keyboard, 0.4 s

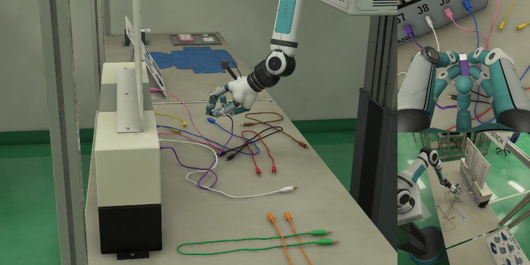R 55 579 1731, -71 66 26, 70 61 37, 24, tips 0 -25 147, 23 -8 147, 10 11 147, 13 -17 93, -9 -7 144. Base. Camera 716, 0 35 94, 100 0 0

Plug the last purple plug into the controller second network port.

> a12 r32 w77 e2 x15
